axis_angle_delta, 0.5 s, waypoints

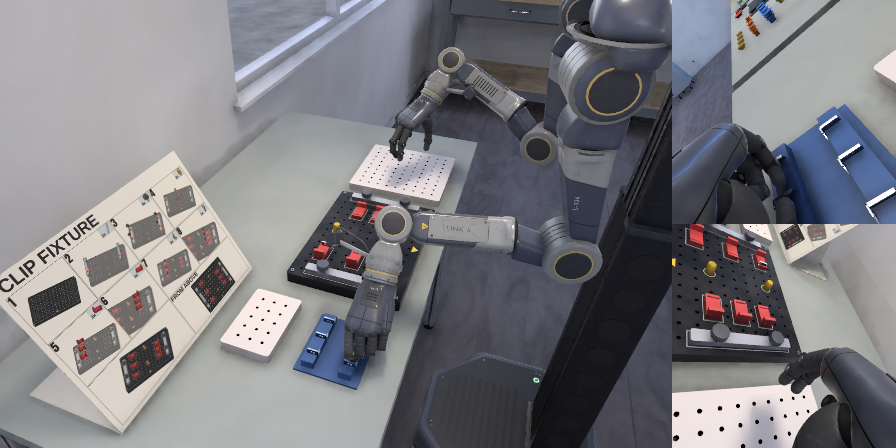R 408 -204 98, 0 0 -100, 62 79 0, 80, tips 15 -1 124, 24 94 125, 6 94 125, -10 40 66, -21 39 59. L 357 398 -3, 0 11 -99, 0 -99 -11, 3, tips 17 -34 105, 18 -61 108, 6 -43 74, -10 -40 66, -22 -39 60. Base. Camera 196 962 709, 28 -76 -59, -94 -35 1

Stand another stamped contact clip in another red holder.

right position: 0.0 0.0 0.0; rotation: -0.38 -0.51 0.77 0.1; gripper: 8.0; thumb: 0.0 0.0 0.0; index: 0.0 0.0 0.0; middle: 0.0 0.0 0.0; ring: 0.0 0.0 0.0; little: 0.0 0.0 0.0
left position: 0.0 0.0 -0.2; rotation: -0.37 0.93 0.08 0.1; gripper: 0.0; thumb: 0.0 -0.4 0.2; index: 0.1 0.9 0.0; middle: 0.0 0.0 0.0; ring: 0.0 0.0 0.0; little: 0.0 0.0 0.0
base: 0.0 0.0 0.0
